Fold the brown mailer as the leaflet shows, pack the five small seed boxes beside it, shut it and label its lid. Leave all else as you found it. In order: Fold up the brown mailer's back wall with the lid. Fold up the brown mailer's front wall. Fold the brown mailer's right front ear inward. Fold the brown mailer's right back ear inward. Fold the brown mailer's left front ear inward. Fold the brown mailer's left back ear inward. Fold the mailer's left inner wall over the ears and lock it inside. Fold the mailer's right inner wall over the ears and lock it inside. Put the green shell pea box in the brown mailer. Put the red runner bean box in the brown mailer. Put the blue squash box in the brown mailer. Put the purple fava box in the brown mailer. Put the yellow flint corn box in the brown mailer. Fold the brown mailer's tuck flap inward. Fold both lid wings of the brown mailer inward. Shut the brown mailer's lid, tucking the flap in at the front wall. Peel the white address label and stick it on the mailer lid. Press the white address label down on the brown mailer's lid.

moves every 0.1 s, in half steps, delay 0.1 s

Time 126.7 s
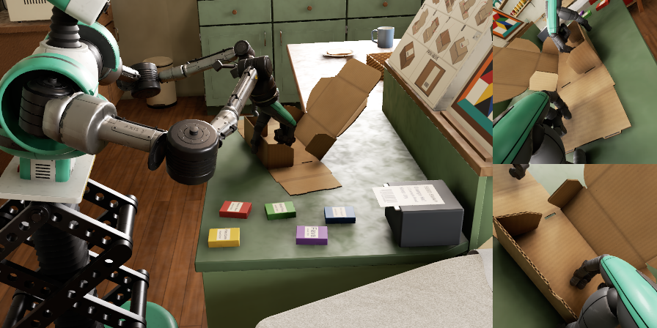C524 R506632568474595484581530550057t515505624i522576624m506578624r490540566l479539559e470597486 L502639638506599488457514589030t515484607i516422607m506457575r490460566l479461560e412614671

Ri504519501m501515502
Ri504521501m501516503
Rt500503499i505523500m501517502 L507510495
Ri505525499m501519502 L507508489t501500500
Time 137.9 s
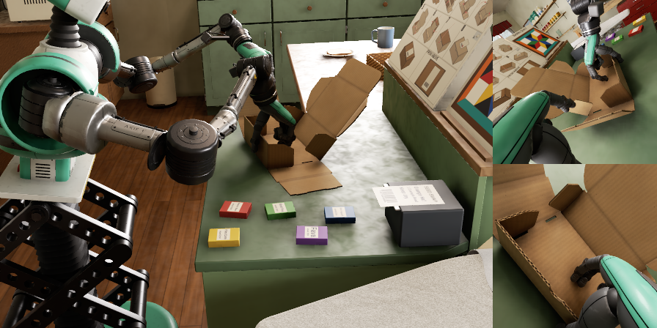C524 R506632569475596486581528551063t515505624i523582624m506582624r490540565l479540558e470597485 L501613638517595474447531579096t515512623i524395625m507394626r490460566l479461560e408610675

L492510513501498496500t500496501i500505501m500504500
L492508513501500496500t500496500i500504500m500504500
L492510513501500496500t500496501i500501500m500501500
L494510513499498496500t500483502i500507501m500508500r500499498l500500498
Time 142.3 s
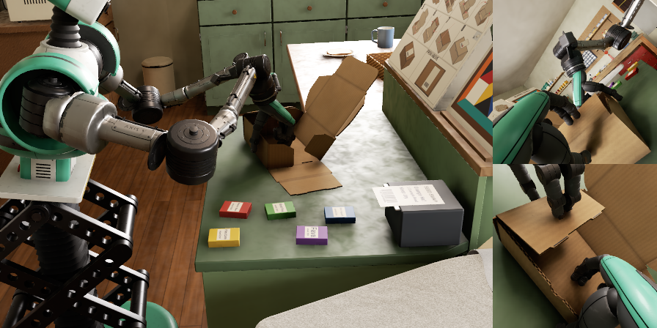C524 R505631569475596485581529551066t515505624i523586624m506586624r490540565l478539559e470597485 L507620606531571436488569571048t515484625i524419626m506422625r490460566l478461560e414629657

R491512489t500499500i501504501m500504501
R493504491t500494500i501509500m500509500 Li500504499
R495492491t500494500i500510500m500510500 Li500505499
R497464496i500509499m500509500
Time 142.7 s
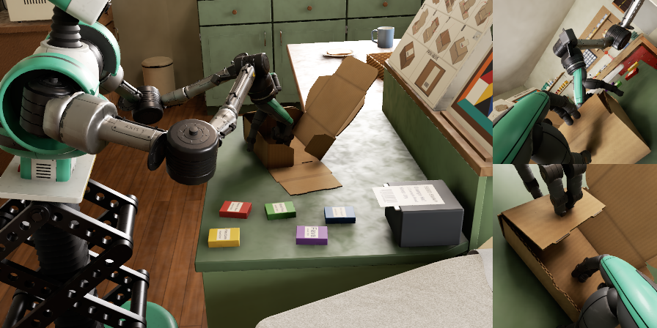C524 R504630567473595483580531551077t515502624i524593625m507593625r490540566l478539559e470597484 L507620606531571436488569571048t515484625i524419626m506422625r490460566l478461560e414629657

R500434498t500498500i500503499m500505500 Li499505500
R504418499500504500500t500499500i500498500m500499500e511456509 Li499505500
R509422495500508498500t500497500i500499500m500499500 Li499505500
R518442488501518492500
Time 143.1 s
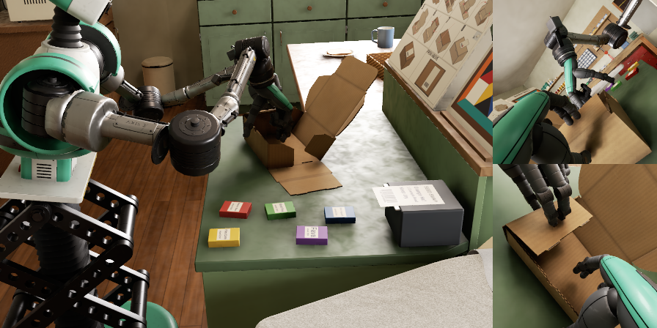C524 R503619567472594483580533549089t515496624i524600625m507601625r490540566l478539559e471591486 L507620605531571436488569571047t515484625i524421625m506422625r490460566l478461560e414629657

R527468481504528488500t500498500i500501500 Li499505499
R531488476504534486500t500498500i500502501m500502500 Li499506499
R533498476504536486500m500501500
R533502478504536484500t500497499i500502500m500503500
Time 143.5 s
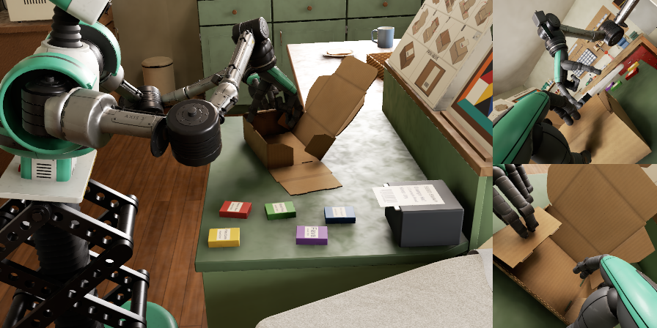C524 R508610563476597490590526535094t515493624i524602625m507601625r490540566l478539559e471587484 L507620605531571436487569571047t515484625i524422625m506422625r490460566l478461560e414629657

R533504478504536484500
R531504478504536484500t500496499i500503499m500504500
R529504480504532486500
R518504486501520492500
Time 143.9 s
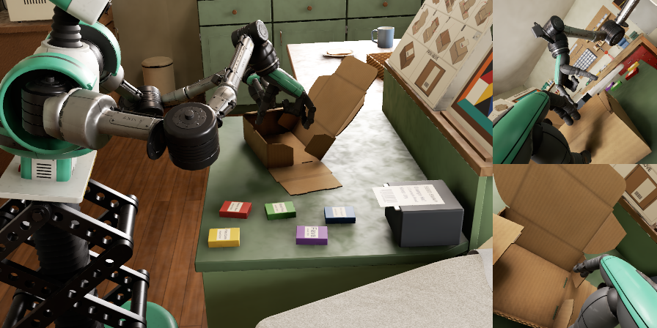C524 R515611559486599498598514510096t515489623i524604625m507604625r490540566l478539559e470588481 L507620605531571436487569571046t515484625i523422625m506422625r490460566l478461560e414629657

R507502495501508496500 Li500506500
hold
hold
hold
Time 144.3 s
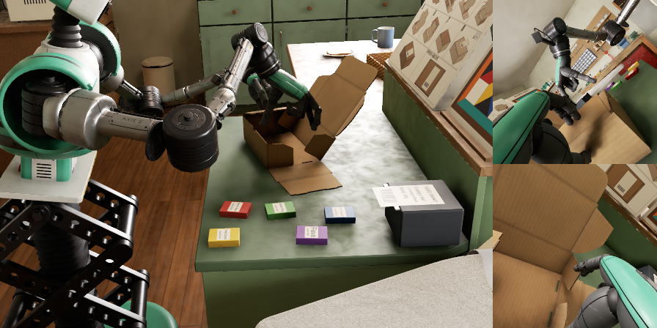C524 R518611557490599500599510501096t515488623i524605624m507606625r490540566l478539559e470588480 L507620605531571436487569571046t515484625i524422626m506422625r490460566l478461560e414629657

hold
R498500500
R496500501
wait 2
R500500500
Rt500499500i499502499m500501500
Rt500493497i499509496m499506498r500500504l500500502
Rt498485492i498517489m499513492r498510530l501499516
